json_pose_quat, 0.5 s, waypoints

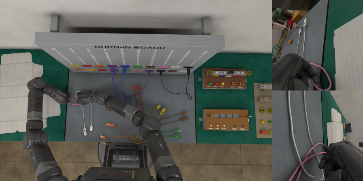R 439 252 21, 51 35 -79, -57 82 0, 17, tips 17 25 106, 17 69 107, 6 44 74, -10 40 66, -22 39 60. L 427 365 3, 22 -27 -94, 77 64 0, 0, tips 16 -42 107, 19 -51 108, 7 -45 63, -10 -43 56, -22 -42 51. Base. Camera 308 -67 1275, 13 -1 -99, 1 -100 1
{"right": {"position": [0.439, 0.252, 0.021], "rotation": [0.313, -0.282, 0.902, 0.096], "gripper": 0.017, "thumb": [0.017, 0.025, 0.106], "index": [0.017, 0.069, 0.107], "middle": [0.006, 0.044, 0.074], "ring": [-0.010, 0.040, 0.066], "little": [-0.022, 0.039, 0.060]}, "left": {"position": [0.427, 0.365, 0.003], "rotation": [0.157, 0.419, 0.891, -0.076], "gripper": 0.000, "thumb": [0.016, -0.042, 0.107], "index": [0.019, -0.051, 0.108], "middle": [0.007, -0.045, 0.063], "ring": [-0.010, -0.043, 0.056], "little": [-0.022, -0.042, 0.051]}, "base": [0.000, 0.000, 0.000]}

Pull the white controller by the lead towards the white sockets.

{"right": {"position": [0.439, 0.253, 0.004], "gripper": 0.009, "thumb": [0.017, 0.030, 0.106], "index": [0.017, 0.063, 0.107], "middle": [0.006, 0.044, 0.075], "little": [-0.021, 0.038, 0.060]}, "left": {"position": [0.427, 0.366, 0.003], "rotation": [0.157, 0.420, 0.891, -0.075], "thumb": [0.020, -0.055, 0.098], "index": [0.023, -0.038, 0.099], "little": [-0.021, -0.041, 0.052]}, "base": [0.000, 0.000, 0.001]}
